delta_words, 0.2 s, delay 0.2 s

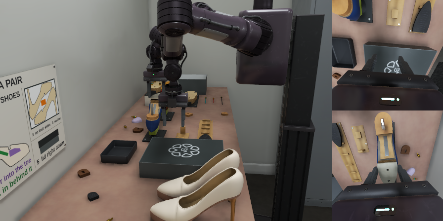R -53 324 1308, 0 100 0, -99 0 17, 56. L 22 375 1052, 0 100 1, 99 0 -16, 62. Base. Camera 507, -1 29 96, 100 2 0

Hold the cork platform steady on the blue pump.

R down 8 near 1 tipaway 0 close 8 L right 0 B500500500
